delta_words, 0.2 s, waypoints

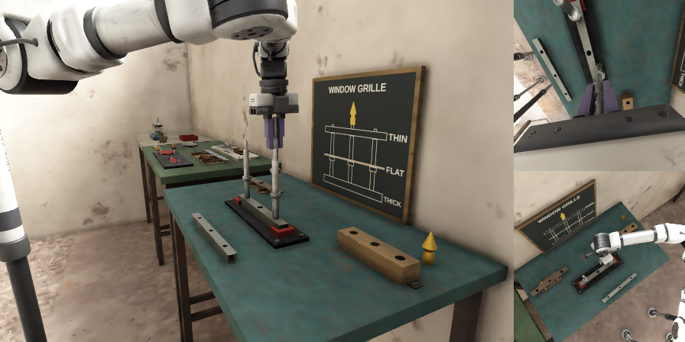R 42 111 757, 1 100 0, 91 -1 41, 16. Base. Camera 323, -1 23 97, 100 2 0

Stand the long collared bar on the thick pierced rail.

R left 32 up 1 away 23 tipaway 0 close 15 B500500500
